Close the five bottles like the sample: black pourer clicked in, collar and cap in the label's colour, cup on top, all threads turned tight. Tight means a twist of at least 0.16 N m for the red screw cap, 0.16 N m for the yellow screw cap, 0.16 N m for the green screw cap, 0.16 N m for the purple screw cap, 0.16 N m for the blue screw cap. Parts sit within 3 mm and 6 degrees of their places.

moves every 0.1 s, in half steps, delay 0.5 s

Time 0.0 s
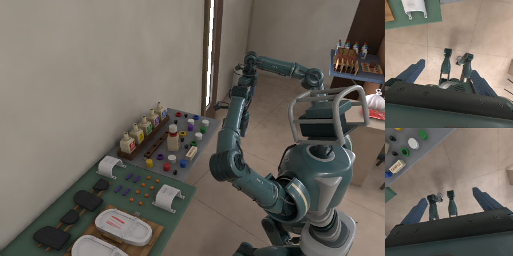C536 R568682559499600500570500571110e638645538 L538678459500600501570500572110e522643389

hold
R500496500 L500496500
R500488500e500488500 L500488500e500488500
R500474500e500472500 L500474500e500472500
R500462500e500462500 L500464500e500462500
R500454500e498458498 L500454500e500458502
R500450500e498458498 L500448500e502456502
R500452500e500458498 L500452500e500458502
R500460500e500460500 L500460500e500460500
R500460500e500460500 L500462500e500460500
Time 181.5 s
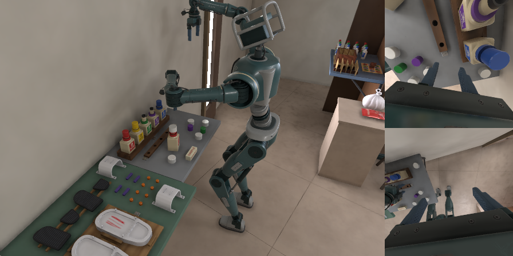C536 R500643689499600500543500590110e572608687 L470728601499600499420499561048e476666527

L561540464500462498500
L543526475500480500500
L526516486500490500500
L511510494
L502508498
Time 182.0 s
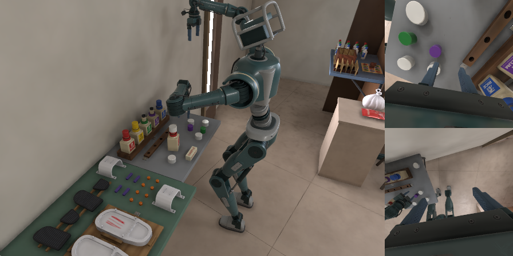C536 R500642689499600500543500590110e572608687 L487739592499600499400499500048e478674518

L500504500
hold
hold
Re503488506 L500520500e503500506
L500540500
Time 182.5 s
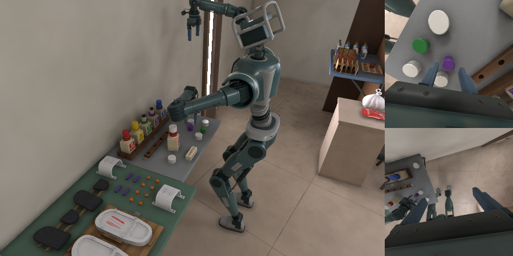C536 R500643689499600500543500590110e572608687 L493744588499600499401499489048e480677515

L502546500
L502540500
L500524500
hold
hold
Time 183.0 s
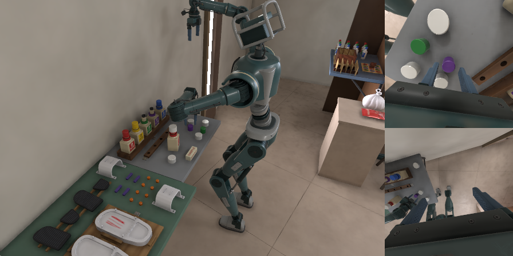C536 R500642689499600500543500590110e572606687 L493748588499600499401499489048e480678516

L498498500500500500460
L498498500500500500460
L500500500500498500460
L500500500500498500463
hold
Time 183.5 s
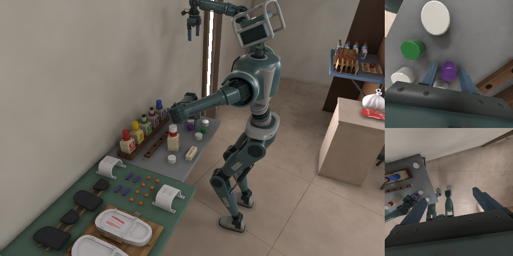C536 R500643689499600500543500590110e572606688 L494754588499600499401499490048e481681516

hold
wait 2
L500488500
L498474500500494500500
L488462500500470500500
L474454502500446500500
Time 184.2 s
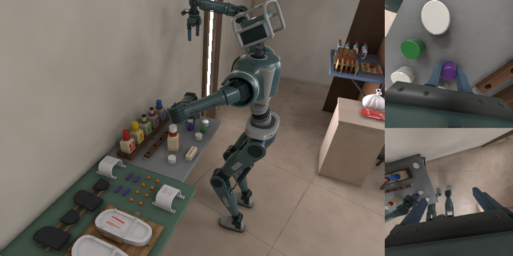C536 R499642689499600500543500590110e572606687 L493754588499600499401499489033e481681516

L458450502500426500500
L446454502498414500500
L446458502500408500500
L448460504500408500500e496480499
L450462502500408500500
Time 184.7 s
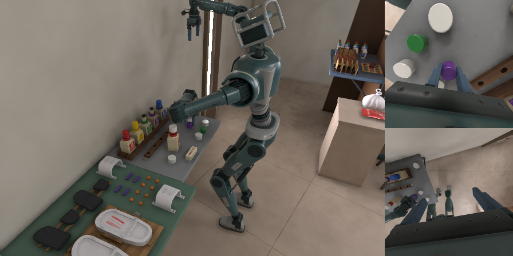C536 R500642689499600500543500590110e572606687 L489744588499600500408499461033e481678515

L450462502500406502500
L452462501500406502500
L450462504500408500500
L450460504500406500500
L448460502500406500500
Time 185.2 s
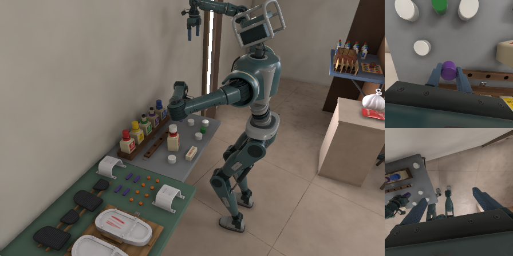C536 R499642689499600500543500590110e572606687 L476734589500600500463500407033e480673514

L446458502500406500500
L444458502500406500500
L436454504500408500500
L430452505500410500500
L426460503500424500500e492474529
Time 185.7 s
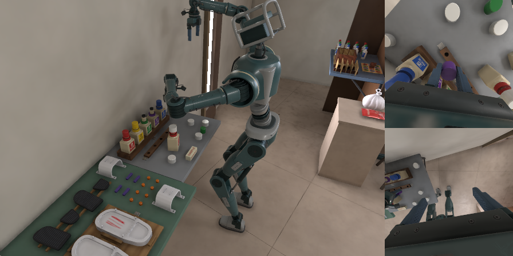C536 R500642689499600500543500590110e572606688 L461722589500600500557500418033e479671516

L426470503500440502500
L442484503500462502500
L462496502500480502500
L482504501
L496508499500498500500
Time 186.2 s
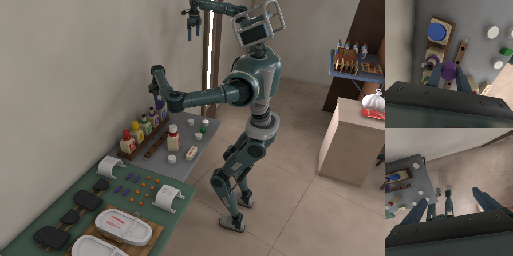C536 R499642689499600500543500590110e572606687 L445711590500600501598500478033e477665523

L500508500
L500506500
L500504500
L502504500
hold
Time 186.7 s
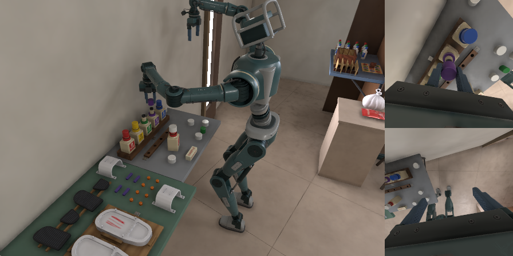C536 R499642689499600500543500590110e572606688 L436709590499600501600501498033e476664527

L500500500
hold
hold
L500500500
L500504500
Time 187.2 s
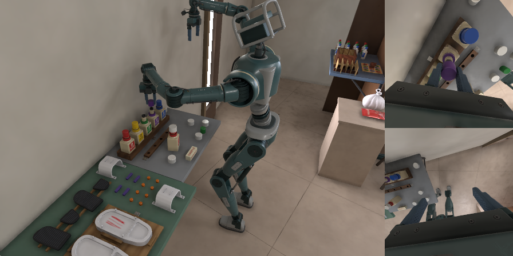C536 R499643689499600500543500590110e572606688 L436710590500600501600500498033e476665527

L500510500
L500512500
L500512500
L500512500
L500512500
L500512500
L500512500
L500510500
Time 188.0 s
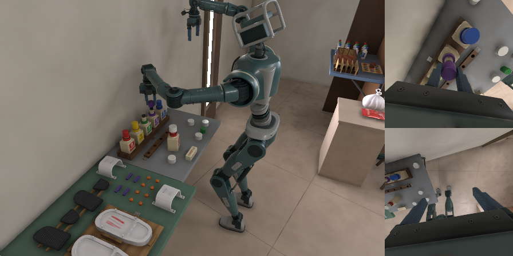C536 R499643689499600500543500590110e572606688 L436712591500600501600500498033e476665527

L500510500
L500512500
L500512500
L500510500
L500510500
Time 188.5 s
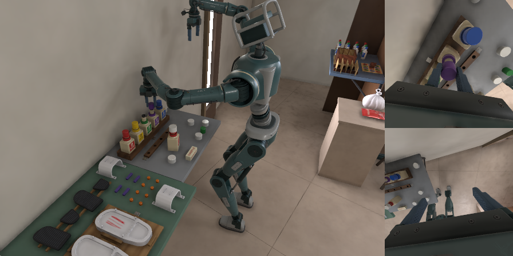C536 R499642689499600500543500590110e572606688 L436716590500600501600500498033e476667527

L500512500
L500512500
L500512500
hold
L500500500
